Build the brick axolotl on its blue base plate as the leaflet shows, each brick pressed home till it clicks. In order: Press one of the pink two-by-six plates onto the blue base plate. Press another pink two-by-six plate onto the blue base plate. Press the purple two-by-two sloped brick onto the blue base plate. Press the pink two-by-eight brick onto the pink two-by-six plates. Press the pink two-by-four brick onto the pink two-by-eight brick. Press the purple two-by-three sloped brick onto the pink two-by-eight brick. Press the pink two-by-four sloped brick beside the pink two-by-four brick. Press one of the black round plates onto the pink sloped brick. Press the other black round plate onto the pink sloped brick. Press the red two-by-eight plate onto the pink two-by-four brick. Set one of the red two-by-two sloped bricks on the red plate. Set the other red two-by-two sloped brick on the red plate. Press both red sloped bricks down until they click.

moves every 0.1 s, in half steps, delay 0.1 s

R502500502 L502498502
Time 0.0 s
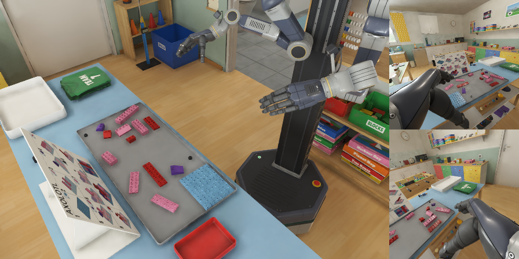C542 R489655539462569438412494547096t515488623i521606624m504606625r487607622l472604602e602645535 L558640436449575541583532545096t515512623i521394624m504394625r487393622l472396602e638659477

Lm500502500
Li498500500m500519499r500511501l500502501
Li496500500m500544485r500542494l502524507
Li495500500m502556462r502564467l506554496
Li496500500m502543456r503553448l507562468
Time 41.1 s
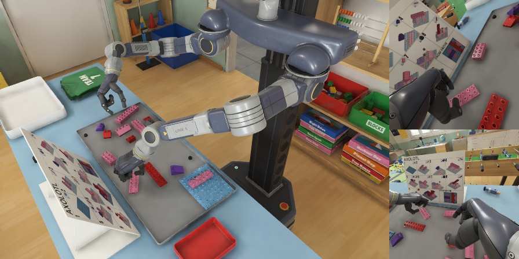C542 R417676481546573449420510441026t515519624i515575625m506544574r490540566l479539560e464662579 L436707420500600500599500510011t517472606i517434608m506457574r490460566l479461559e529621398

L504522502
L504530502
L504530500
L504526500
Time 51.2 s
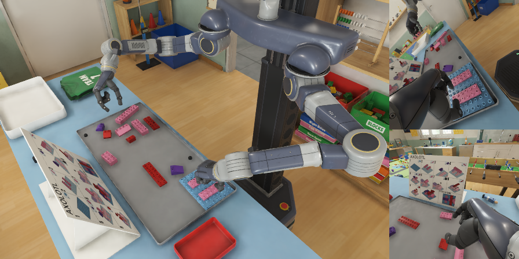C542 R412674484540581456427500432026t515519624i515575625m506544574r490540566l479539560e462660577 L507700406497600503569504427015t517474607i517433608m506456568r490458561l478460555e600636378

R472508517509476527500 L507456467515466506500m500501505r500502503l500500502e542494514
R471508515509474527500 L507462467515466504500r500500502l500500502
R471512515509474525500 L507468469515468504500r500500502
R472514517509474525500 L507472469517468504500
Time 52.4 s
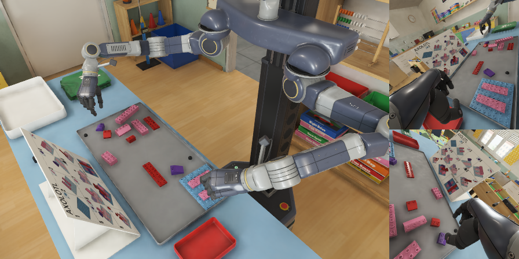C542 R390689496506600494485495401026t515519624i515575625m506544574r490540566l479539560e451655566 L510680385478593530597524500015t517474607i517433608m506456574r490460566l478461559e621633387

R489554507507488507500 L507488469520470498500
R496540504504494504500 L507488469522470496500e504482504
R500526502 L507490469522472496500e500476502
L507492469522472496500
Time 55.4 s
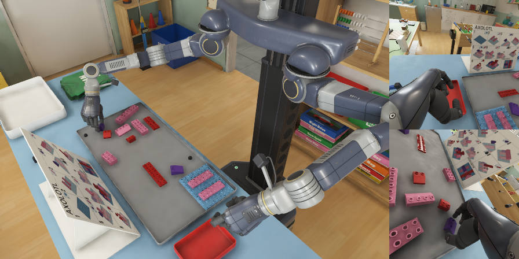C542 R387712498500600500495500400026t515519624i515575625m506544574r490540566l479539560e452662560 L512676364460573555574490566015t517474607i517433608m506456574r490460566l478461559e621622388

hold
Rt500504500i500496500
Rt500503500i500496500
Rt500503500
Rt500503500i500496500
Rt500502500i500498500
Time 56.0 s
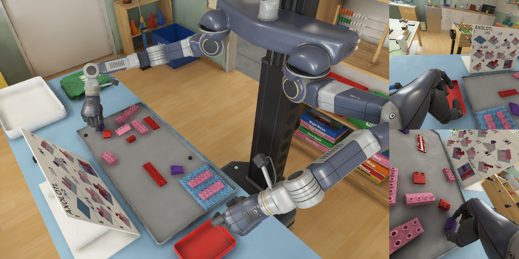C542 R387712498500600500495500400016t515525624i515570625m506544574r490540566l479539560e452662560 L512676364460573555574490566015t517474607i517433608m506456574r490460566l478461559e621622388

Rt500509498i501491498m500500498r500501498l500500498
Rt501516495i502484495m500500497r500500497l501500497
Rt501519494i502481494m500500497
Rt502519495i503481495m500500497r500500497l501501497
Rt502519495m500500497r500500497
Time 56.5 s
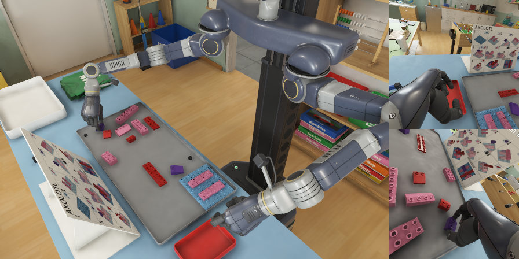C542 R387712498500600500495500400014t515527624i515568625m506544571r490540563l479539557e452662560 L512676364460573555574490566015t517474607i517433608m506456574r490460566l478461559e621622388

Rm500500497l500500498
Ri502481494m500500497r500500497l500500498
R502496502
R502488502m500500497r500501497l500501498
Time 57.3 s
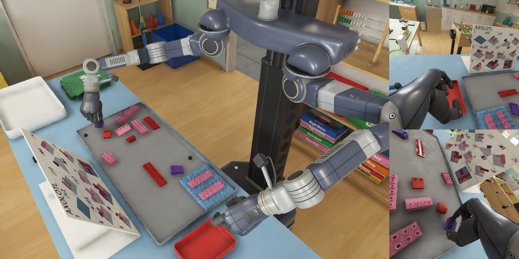C542 R389704497500600500493500400014t515527624i516568625m506544564r490541557l478541552e452659564 L512676364460573555574490566015t517474607i517433608m506456574r490460566l478461559e621622388

R577480452500518500500m500501499r500501499l500501499
R590490442500520500500e527518531
R590494442498522500500e521512524
R590496442498522500500r499501499
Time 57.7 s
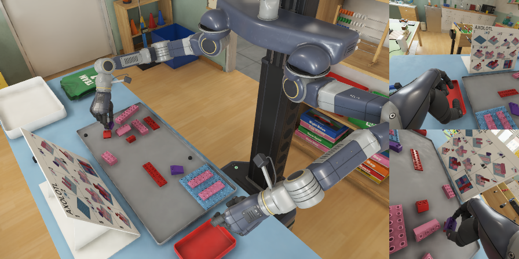C542 R404701486500600500481500402014t515527624i516568625m506545563r490542557l478542551e456662569 L512676364460573555574490566015t517474607i517433608m506456574r490460566l478461559e621622388

R590498442500522500500
R590498442500522498500
R590498442498520498500e494508485
R590498442498520500500e489510475
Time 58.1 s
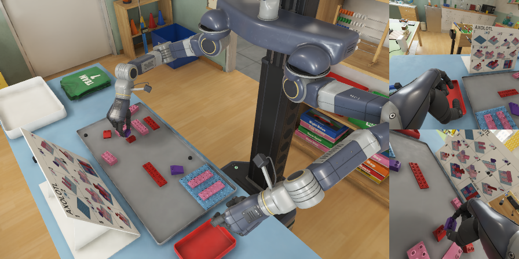C542 R426701472500600500463500407014t515527624i516568625m506545563r490542556l478542551e458665570 L512676364460573555574490566015t517474607i517433608m506456574r490460566l478461559e621622388

R590500442500522500500e484514460
R590502442500522498500e478516446
R588502442500522500500
R589500444500522500500
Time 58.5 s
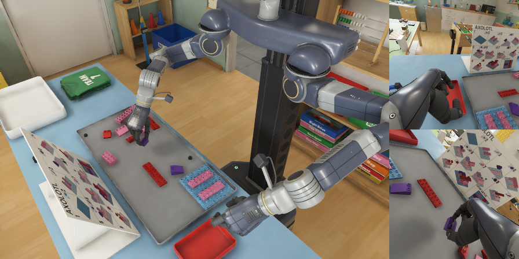C542 R446702459499600500448499414014t515527624i516568625m506545563r490542556l478542551e454669558 L512676364460573555574490566015t517474607i517433608m506456574r490460566l478461559e621622388

R591500444498522500500
R590502442498522500500e485518393
R588504442500522500500e489512382
R589506444500522500500t504519494r500501500e505512375
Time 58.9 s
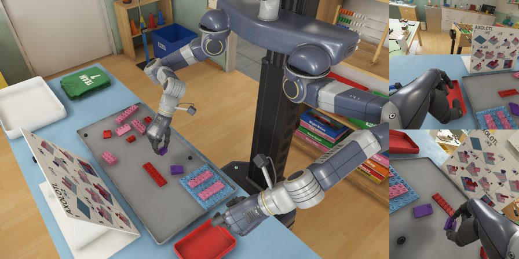C542 R466702446499600499435499424014t515527624i516568625m506545563r490542556l478542551e451673535 L512676364460573555574490566015t517474607i517433608m506456574r490460566l478461559e621622388

R589506444500522500500e517510374
R587506446500520500500e525508379
R579508449500520500500e534506390
R566510459498516500500t501518494e537504414
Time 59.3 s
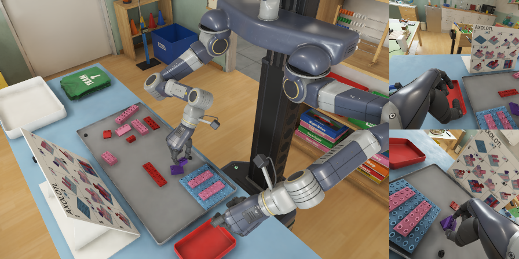C542 R484704434499600500423499436014t517527624i516568625m506545563r490543556l478542551e457675509 L512676364460573555574490566015t517474607i517433608m506456574r490460566l478461559e621622388

R553510468498512500500e531502436
R534510480500508500500
R519508490500504500500
R508504497
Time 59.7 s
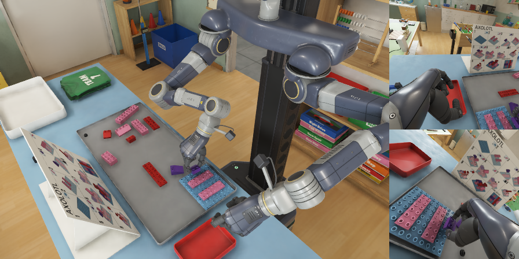C542 R492706428499600499419499441014t517527624i516568625m506545563r490543556l478542551e462675499 L512676364460573555574490566015t517474607i517433608m506456574r490460566l478461559e621622388

R502500502
Rt500518495
hold
hold
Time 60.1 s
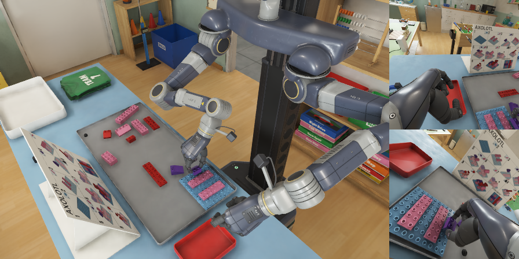C542 R493706428499600499419498441014t517527624i516568625m506545563r490543556l478542551e462676498 L512676364460573555574490566015t517474607i517433608m506456574r490460566l478461559e621622388

hold
R498500504
hold
hold
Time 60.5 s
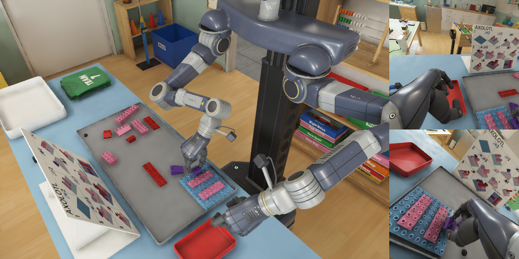C542 R493706428499600499419498441014t516527624i516568625m506545563r490543556l478542551e462676499 L512676364460573555574490566015t517474607i517433608m506456574r490460566l478461559e621622388

hold
R498502502500496498500
R498506502500494498500
R498510502498496500500
R500512502
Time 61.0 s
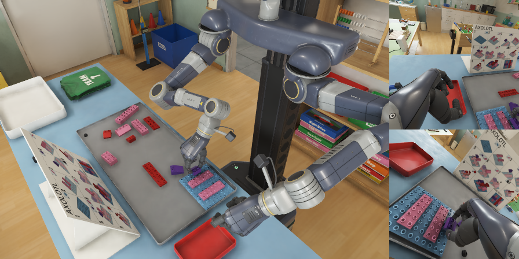C542 R493707428499600499421499439014t516527624i516568625m506545563r490543556l478542551e462676500 L512676364460573555574490566015t517474607i517433608m506456574r490460566l478461559e621622388

R502510502
R502506502
hold
R500502502
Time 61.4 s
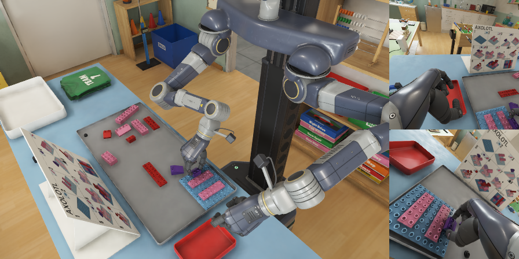C542 R493709428499600499421498439014t516527624i516568625m506545563r490543556l478542551e462677501 L512676364460573555574490566015t517474607i517433608m506456574r490460566l478461559e621622388

R500504502
hold
R500502502
hold
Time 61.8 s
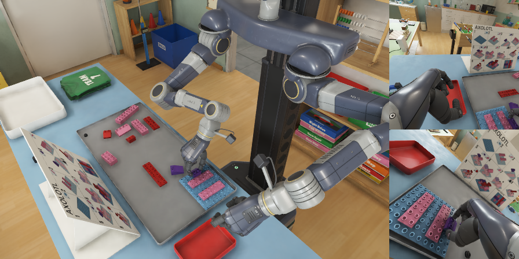C542 R493710428499600499421498439014t516527624i516567625m506545563r490543556l478542551e462677501 L512676364460573555574490566015t517474607i517433608m506456574r490460566l478461559e621622388

hold
Rt501523493i502478493
R500504502t503533487i505469487
R500506502t503534486i505467486
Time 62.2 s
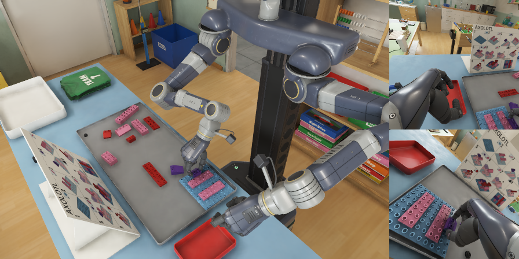C542 R493710428499600498421498439014t516527624i515567625m506545563r490543556l478542551e462677501 L512676364460573555574490566015t517474607i517433608m506456574r490460566l478461559e621622388

R500510504t503535486
R498514504i506466485
R498518502
R500520502
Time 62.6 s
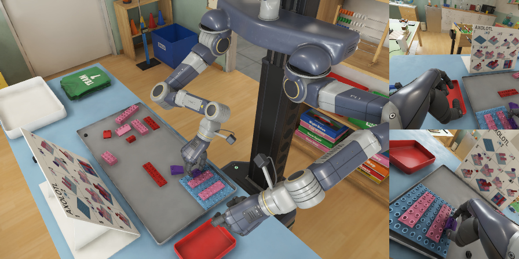C542 R493711428499600498421498439013t516527624i517567625m506545563r490543556l478542551e462678502 L512676364460573555574490566015t517474607i517433608m506456574r490460566l478461559e621622388

R500522502
R500522502
R500520502
R500512502
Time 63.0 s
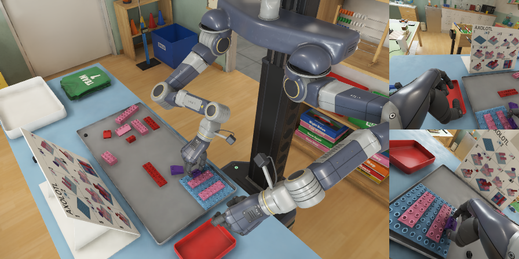C542 R493711428499600498421498439013t516528624i516567625m506545563r490543556l478542551e463678502 L513676364460573555574490566015t517474607i517433608m506456574r490460566l478461559e621622388

R500504502
R500502502
hold
hold
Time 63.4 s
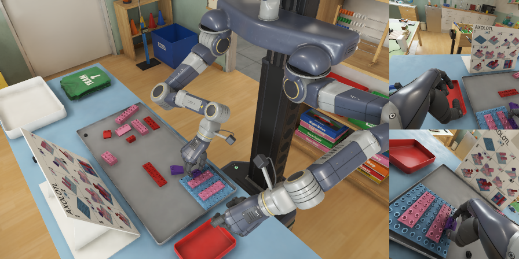C542 R493711428499600499421498439014t516527624i516567625m506545563r490543556l478542551e463678502 L512676364460573555574490566015t517474607i517433608m506456574r490460566l478461559e621622388

R500502502t501519495i501482495
R500500502t500499500i500499500
Rt500498500i500501500
Rt500498500i501502500
Rt500497500i501503500
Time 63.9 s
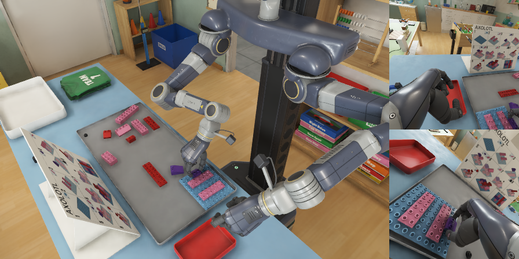C542 R493711428499600499421498439017t516525624i516569625m506545563r490543556l478542551e463678501 L512676364460573555574490567015t517474607i517433608m506456574r490460566l478461559e621622388

R500498504t500493500i500507500m500499503r500499502l500499501
R500488502t500493500i500507500m500499506r500500504l500500503e495490494
R500476502t500495500i499503500r500499504l500499504e493484491
R500462502t500499500m500500506r500497504l501497504
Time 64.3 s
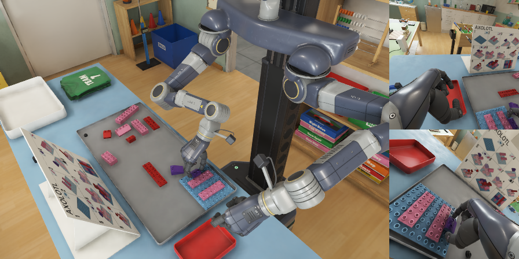C542 R493710428499600499421498439025t516519624i516575625m506544566r490542558l478541552e462677501 L512676364460573555574490566015t517474607i517433608m506456574r490460566l478461559e621622388

R502454504t499500500i499499500m500500506r500497504l501498505
R500460502r500499504
R500472502r500501503
R500484502r500500502l501500502
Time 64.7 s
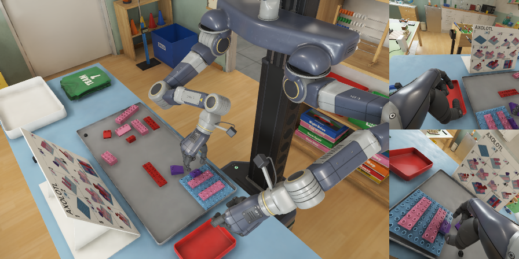C542 R493702428499600499421498439026t515518624i515575625m506544573r490540563l478539558e461674498 L512676364460573555574490566015t517474607i517433608m506456574r490460566l478461559e621622388

Rr500500502
hold
hold
Ri500502500
Rt500493501i499509501
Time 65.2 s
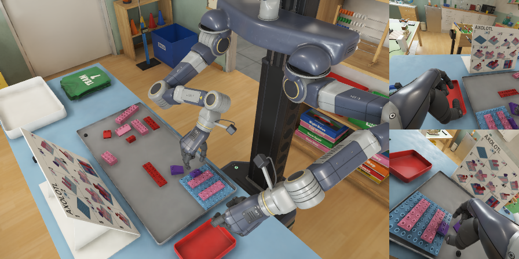C542 R493700428499600499421498439027t515518624i515575625m506544574r490540566l479539560e461673497 L512676364460573555574490566015t517474607i517433608m506456574r490460566l478461559e621622388

Rt500482502i499520501
Rt500474500i500526499
Rt501477497i501521497
hold
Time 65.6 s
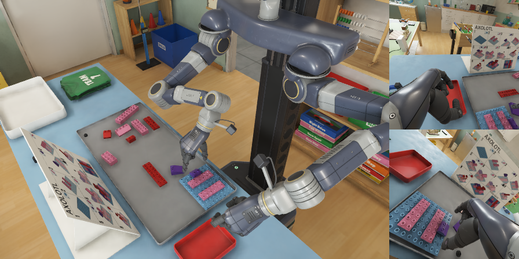C542 R493700428499600499421498439059t515497626i514599626m506544574r490540566l479539560e461673498 L512676364460573555574490566015t517474607i517433608m506456574r490460566l478461559e621622388

Rt500494498
hold
hold
hold
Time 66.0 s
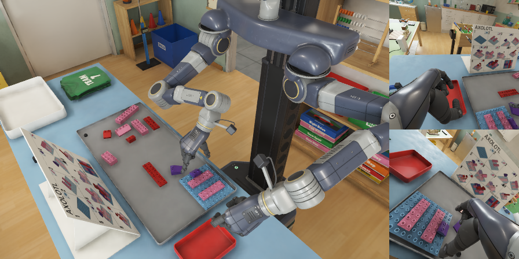C542 R493700428499600499421498439070t515488623i515602625m506544574r490540566l479539560e461673498 L512676364460573555574490566015t517474607i517433608m506456574r490460566l478461559e621622388

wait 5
R495492511500502500500t500511502i499495501
R486486520500506500500t500516501i499489500
R470486539500514500500t500516498i500490500e485500526
R454490561500520500500t500512493e479506545
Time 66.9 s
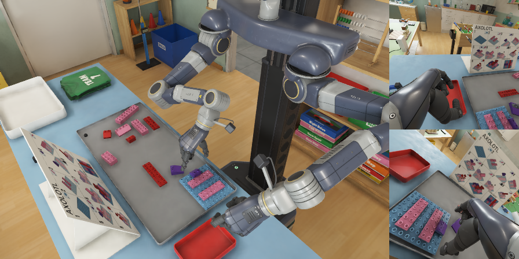C542 R491698430499600499420498440058t515496624i515596627m506544574r490540566l479539560e461673499 L512676364460573555574490566015t517474607i517433608m506456574r490460566l478461559e621622388

R444494574500526500500t500512486i500493489e478512561
R436496581500530500500t501510485i501489483e471496567
R434498583502530500500t501512488i501490483e458470573
R434498583502530500500t501512494i501491490e454460579
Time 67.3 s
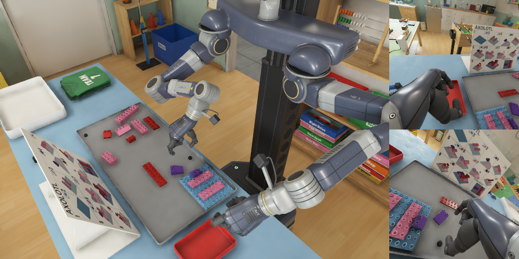C542 R479697445499600498410498457035t515513612i515582617m506544574r490540566l479539560e455674511 L512676364460573555574490566015t517474607i517433608m506456574r490460566l478461559e621622388

R434498583500530498500i501490497e467468586
R434500583500530498500t501504500i502489500e476468591
R434500583502530500500t501503500i501495500e476450593
R434500583502530500500t501504500i501496500e480432593
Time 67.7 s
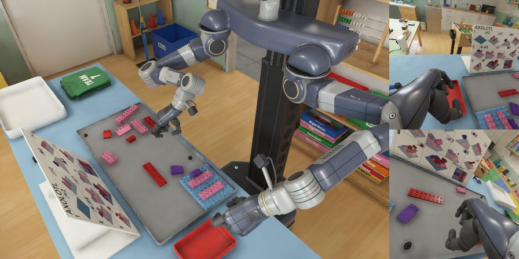C542 R465697463500600498402500478017t516524606i517570608m506544574r490540566l479539560e447667531 L512676364460573555574490566015t517474607i517433608m506456574r490460566l478461559e621622388

R434500583502530500500t500497499l500500499e484420596
R434502583500530500500t500499500i500498500l500500499e496416595
R435502585500530500500t500499500l500501500e512432591
R437504585502530500500t500503500i500497499m500500499r500500499l500500499e525466586
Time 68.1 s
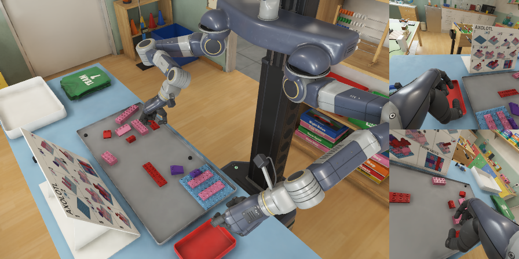C542 R450697481500600499400500501016t517524606i518566608m506544574r490540566l479539559e444650552 L512676364460573555574490566015t517474607i517433608m506456574r490460566l478461559e621622388

R436504583502530500500t500502500i500499500m500500501r500500501l500500501e533484581
R434504581500530500500i500498500m500500501r500499500e538490574
R434506581500530500500t500504499i500496499m500500498r500500498l500500499e539494568
R436508581500528500500t500501500i500501500m499500500r500500499l501500500e540498556
